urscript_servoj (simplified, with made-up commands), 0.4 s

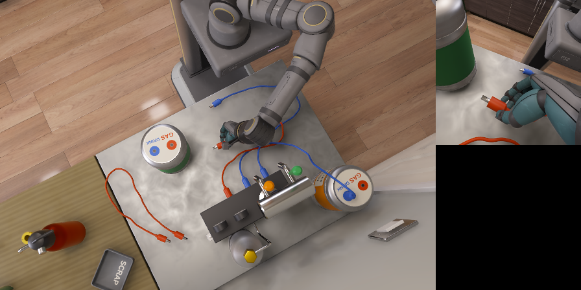R joints -41 70 -83 106 -131 -76 -36, 397 -190 102, 29 -42 -86, -91 16 -39, 12, tips 12 26 104, 18 52 105, 4 49 105. Torso joints 549. Base. Camera 553 -296 1146, -15 8 -99, 46 89 0
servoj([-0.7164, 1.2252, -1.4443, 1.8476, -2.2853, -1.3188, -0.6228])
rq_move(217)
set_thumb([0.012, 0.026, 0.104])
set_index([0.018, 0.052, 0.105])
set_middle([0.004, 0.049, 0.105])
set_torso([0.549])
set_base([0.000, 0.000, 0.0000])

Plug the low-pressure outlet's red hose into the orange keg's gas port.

servoj([-0.8303, 1.1570, -1.5359, 1.8188, -2.1606, -1.3941, -0.2889])
rq_move(255)
set_thumb([0.014, 0.038, 0.100])
set_index([0.017, 0.044, 0.102])
set_middle([0.004, 0.046, 0.103])
